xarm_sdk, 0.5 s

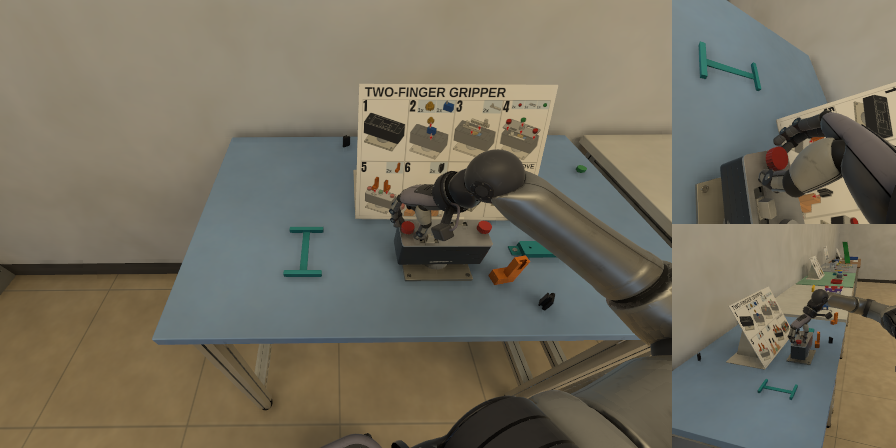R 421 -284 112, -2 0 -100, 94 33 -2, 31, tips 12 18 104, 20 61 105, 5 61 105, -9 34 56. Base. Head -20 49. Camera 123 -29 541, 62 -22 -75, -34 -94 0
arm.set_servo_cartesian([420.7, -283.7, 111.8, -179.0, -0.4, 109.1])
arm.set_gripper_position(322)
arm.move_thumb(12.3, 17.7, 104.4)
arm.move_index(20.1, 61.0, 105.2)
arm.move_middle(5.4, 60.6, 105.4)
arm.move_ring(-8.8, 34.1, 55.7)
base.move(0.0, 0.0, 0.0)
head.move(-20.1, 48.7)

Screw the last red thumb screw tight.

arm.set_servo_cartesian([422.6, -285.1, 113.6, -180.0, 0.1, 181.1])
arm.move_thumb(12.1, 17.8, 104.4)
arm.move_index(20.1, 61.3, 105.2)
arm.move_middle(5.4, 60.8, 105.4)
arm.move_ring(-8.8, 34.2, 54.9)
